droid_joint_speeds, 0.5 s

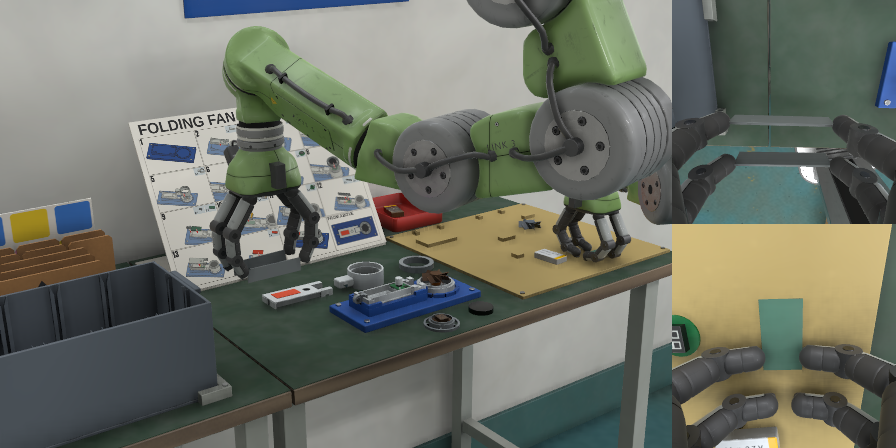R joints 39 -19 37 86 133 130 -75, 342 -412 783, 0 0 -100, -98 20 0, 22, tips 18 -20 130, 18 18 130, -18 13 128, -18 -12 128. L joints 2 -26 88 49 123 145 -161, 471 209 930, 0 0 -100, -21 -98 0, 75, tips 18 43 146, 18 -48 146, -18 -46 146, -18 46 146. Torso joints 718. Base. Camera -369 913 1327, 68 -67 -31, -71 -70 -3

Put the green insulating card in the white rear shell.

[0.00, -0.04, 0.09, 0.02, -0.08, 0.12, -0.08, 0.95, 0.000, 0.000, 0.000, 0.000, 0.000, 0.000, 0.000, 0.000, 0.000, 0.000, 0.000, 0.000, 0.00, -0.01, 0.00, 0.00, 0.00, 0.00, 0.00, 0.52, 0.000, 0.000, 0.000, 0.000, 0.000, 0.000, 0.000, 0.000, 0.000, 0.000, 0.000, 0.000, 0.000, 0.000, 0.000, 0.000]
